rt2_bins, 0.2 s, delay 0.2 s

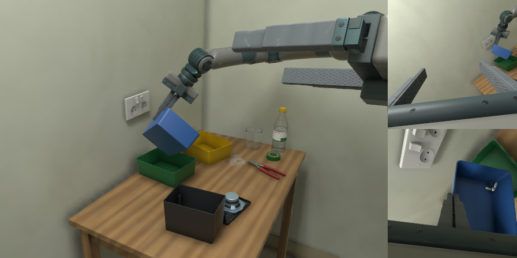R 615 -606 980, 61 -9 -79, -76 21 -61, 2. L 566 68 1286, 51 -85 -11, -80 -43 -42, 128. Camera 784 442 1351, -26 -89 -37, -96 28 1

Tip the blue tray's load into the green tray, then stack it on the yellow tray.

0 123 118 128 142 106 130 254 128 129 128 128 128 128 0
